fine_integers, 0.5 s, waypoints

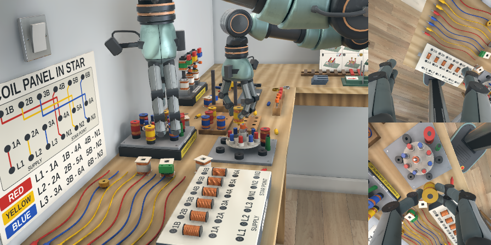R 377 -244 947, -1 1 -100, -64 77 2, 20, tips 0 -20 145, 12 18 146, -12 16 146. L 599 130 1081, 0 0 -100, 0 -100 0, 126, tips 0 75 145, 12 -74 147, -12 -74 147. Base. Camera 639 792 1288, -10 -94 -32, -99 13 -5
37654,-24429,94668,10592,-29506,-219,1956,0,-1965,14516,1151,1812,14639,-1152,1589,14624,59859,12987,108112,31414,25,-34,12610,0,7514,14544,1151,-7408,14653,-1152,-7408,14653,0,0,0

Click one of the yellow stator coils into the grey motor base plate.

37698,-24556,87471,11006,-29358,-356,459,0,-763,14081,1152,882,14286,-1151,668,14284,59891,12886,108100,31422,26,-35,12610,0,7516,14543,1152,-7410,14652,-1152,-7410,14652,-11,-7,-1
